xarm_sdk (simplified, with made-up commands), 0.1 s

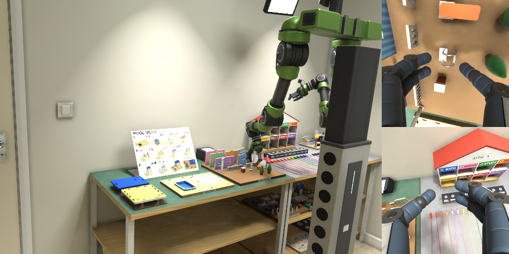R 547 -419 486, 79 -8 -61, -9 -100 2, 29, tips 0 -24 146, 12 22 147, -12 22 147. L 489 -17 78, 16 0 -99, -99 1 -16, 42, tips 0 30 146, 12 -29 146, -12 -29 146. Base. Camera -925 1485 680, 80 -56 -19, -57 -82 5
right.set_servo_cartesian([546.9, -418.8, 485.7, 178.3, -52.7, -3.9])
right.set_gripper_position(195)
right.move_thumb(0.0, -23.7, 145.7)
right.move_index(11.5, 22.4, 146.6)
right.move_middle(-11.5, 22.4, 146.6)
left.set_servo_cartesian([488.7, -16.6, 78.1, -170.5, 0.2, -90.8])
left.set_gripper_position(282)
left.move_thumb(0.0, 30.0, 145.6)
left.move_index(11.5, -28.9, 146.5)
left.move_middle(-11.5, -29.0, 146.4)
base.move(0.0, 0.0, 0.0)

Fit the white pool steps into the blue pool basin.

right.set_servo_cartesian([546.8, -419.2, 485.7, 178.2, -52.7, -3.9])
right.set_gripper_position(196)
right.move_thumb(0.0, -23.9, 145.7)
right.move_index(11.5, 22.8, 146.7)
right.move_middle(-11.5, 22.8, 146.7)
left.set_servo_cartesian([489.4, -16.2, 67.3, -170.5, 0.2, -90.8])
left.set_gripper_position(283)
left.move_thumb(0.0, 29.9, 145.7)
left.move_index(11.5, -29.1, 146.5)
left.move_middle(-11.5, -29.7, 146.4)
